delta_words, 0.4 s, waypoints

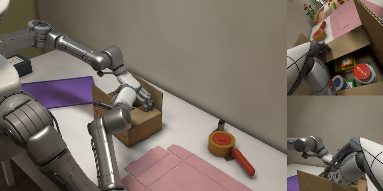R -94 810 1230, -34 56 75, 59 -50 64, 16, tips 16 34 134, 25 67 136, 6 67 135, -11 68 132. L -47 950 1365, 0 100 1, -83 0 55, 104, tips 6 37 116, 25 -137 116, 7 -140 114, -11 -140 111. Base. Camera 1046, 1 55 84, 100 -1 0

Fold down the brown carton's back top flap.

R left 75 down 36 away 17 tipaway 3 cw 1 tipright 14 close 1t499501500i500500500m500500500r500500500 L left 1 down 4 near 1 tipaway 0 close 1t499498501i500499500m500502502r500500500 B500500500
